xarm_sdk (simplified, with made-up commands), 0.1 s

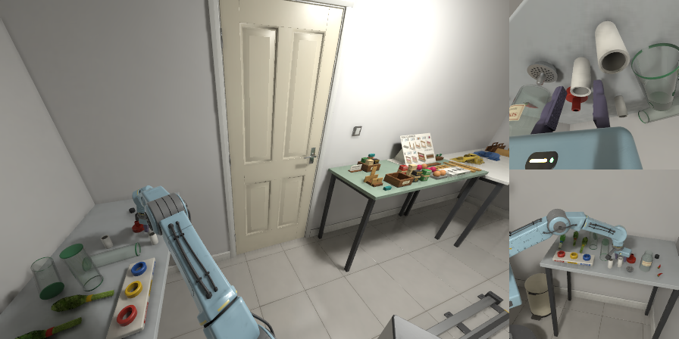R 760 -132 924, 20 12 -97, -54 84 0, 43. Base. Camera -11 107 1541, 49 -76 -43, -84 -54 0
arm.set_servo_cartesian([759.9, -131.6, 924.2, -179.9, 13.5, -147.4])
arm.set_gripper_position(507)
base.move(0.0, 0.0, 0.0)

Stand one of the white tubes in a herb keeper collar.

arm.set_servo_cartesian([766.3, -132.7, 908.8, -179.9, 13.5, -147.4])
